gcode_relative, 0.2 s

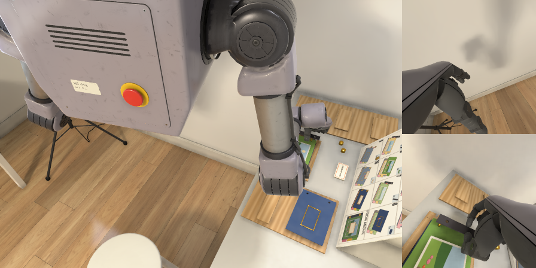R 430 -397 783, 1 1 -100, 94 -35 1, 6, tips 16 30 109, 22 57 110, 5 45 63, -12 43 55, -28 40 51. L 487 386 893, 0 0 -100, -100 0 0, 96, tips 15 12 123, 26 -105 124, 5 -106 125, -16 -106 122, -40 -102 103. Base. Camera -405 -270 1619, 65 23 -73, 29 -96 -5

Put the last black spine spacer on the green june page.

T1 G91 G1 X0.3 Y3.7 Z-1.9 A0.0 B-0.4 C0.0 S0.0
